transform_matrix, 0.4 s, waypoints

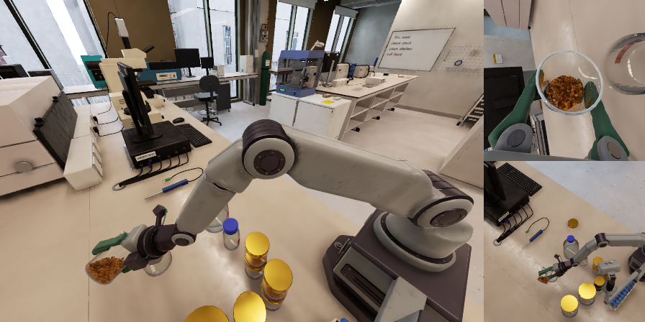R 406 532 1070, 52 70 -49, -38 -33 -86, 69. Camera 70 406 1484, 65 -50 -57, -61 -79 0
matrix: 0.763 -0.381 0.521 0.406 -0.639 -0.328 0.696 0.532 -0.095 -0.864 -0.494 1.070; gripper: 0.069

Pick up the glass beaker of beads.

matrix: 0.666 -0.495 0.558 0.413 -0.689 -0.124 0.714 0.528 -0.285 -0.860 -0.424 1.068; gripper: 0.055
